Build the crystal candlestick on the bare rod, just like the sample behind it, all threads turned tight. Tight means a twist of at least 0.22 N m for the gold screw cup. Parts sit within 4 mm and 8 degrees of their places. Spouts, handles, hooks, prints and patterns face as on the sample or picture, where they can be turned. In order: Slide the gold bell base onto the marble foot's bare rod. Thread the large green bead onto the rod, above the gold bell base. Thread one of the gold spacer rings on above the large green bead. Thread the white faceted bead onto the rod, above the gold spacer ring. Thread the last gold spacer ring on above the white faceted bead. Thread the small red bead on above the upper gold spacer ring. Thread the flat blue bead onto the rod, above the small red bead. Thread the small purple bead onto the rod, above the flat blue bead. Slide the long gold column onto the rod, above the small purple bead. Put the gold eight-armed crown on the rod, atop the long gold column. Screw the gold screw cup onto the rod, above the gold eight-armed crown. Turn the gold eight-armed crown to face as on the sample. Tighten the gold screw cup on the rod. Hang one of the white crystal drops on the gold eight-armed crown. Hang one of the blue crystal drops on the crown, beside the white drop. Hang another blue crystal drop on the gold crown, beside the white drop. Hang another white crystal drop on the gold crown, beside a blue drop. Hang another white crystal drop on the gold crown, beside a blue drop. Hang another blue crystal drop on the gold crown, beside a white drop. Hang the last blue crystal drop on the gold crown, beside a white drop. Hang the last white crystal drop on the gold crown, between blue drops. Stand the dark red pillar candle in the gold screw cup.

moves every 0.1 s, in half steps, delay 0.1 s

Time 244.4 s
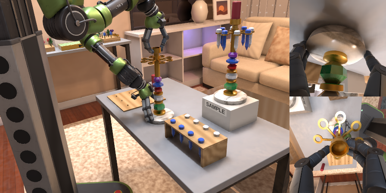C522 R511550508500600500410500456032t500477644i512527646m488524646e442513434 L507628510539589477546503589126t500569645i512426646m488426647e423515530

R498500499500552500500
R498500499500544500500
R498500499501534498500m500478492
R497500501501524498500
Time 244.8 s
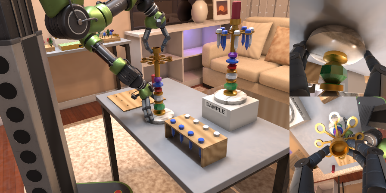C522 R511550508500600500402500480031t500477644i512527646m488524646e442512436 L507628510539589477546503589126t500569645i512426646m488426647e423515530

R497500501501520498500
R498502499500496500500 L498502499500500500500
hold
hold
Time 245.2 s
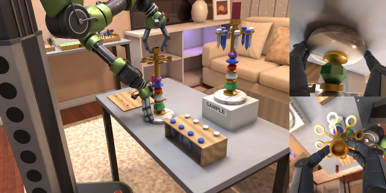C522 R511550508500600500401500485031t500477644i512527646m488524646e443512437 L507628510539589476546503588126t500569645i512427647m488426647e423515530

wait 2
Rt500516494i500485496m500486496
R498500499t500503500i500497500m500497500
Rt500499500i500501500m500501500
Rt500498500i500502500m500502500
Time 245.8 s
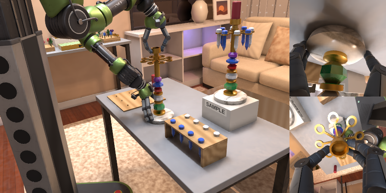C522 R511550508500600500402500482034t500476645i512528646m488525647e443512437 L506628510539589476546503588126t500569645i512426647m488427647e423515530

Rt500497500i500503500m500503500 Lt500465504i500533506
Rt500493500i500506500m500507500
Rt500484501i500516500m500517500
Rt500477501i500521500m500521500
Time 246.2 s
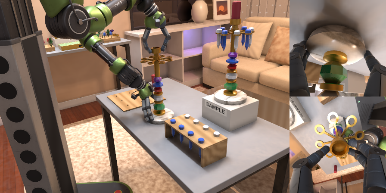C522 R511550508500600500402500483043t500471645i512533647m488530647e443512437 L506628510539589476546503589126t500569645i512426647m488427647e423515530

Ri500514500
hold
hold
hold
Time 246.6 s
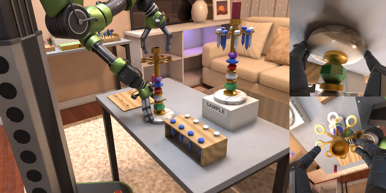C522 R511550508500600500402500483082t500450646i512549647m488549647e443512437 L506628510539589476546503589126t500569645i512426647m488427647e423515530

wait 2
R497502498500496500500
R491502495499484502500
R488502493498470503500
R486504492498460503500
R486506492500456504500
